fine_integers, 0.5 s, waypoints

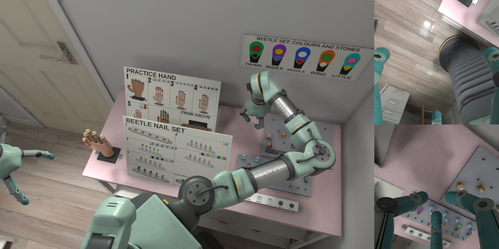R 156 -634 159, -1 0 -100, -84 -54 0, 30, tips 0 -23 146, 20 12 146, -20 11 146. L 441 98 398, 0 0 -100, 0 -100 0, 142, tips 0 82 147, 71 -41 147, -71 -41 147. Base. Camera -131 -108 1149, 41 -28 -87, -68 -73 -8
15550,-63422,15932,27575,-15050,-104,3015,0,-2317,14616,1967,1197,14645,-2005,1133,14638,44106,9840,39768,-31403,-15,29,14210,0,8200,14657,7109,-4105,14653,-7108,-4105,14653,0,0,0

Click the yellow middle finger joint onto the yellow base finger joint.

9480,-68431,6667,27551,-15052,30,3019,0,-2237,14614,1962,1186,14650,-2017,1131,14634,44106,9852,39769,-31398,-14,22,14210,0,8202,14656,7110,-4105,14652,-7109,-4105,14653,-11,-3,-1
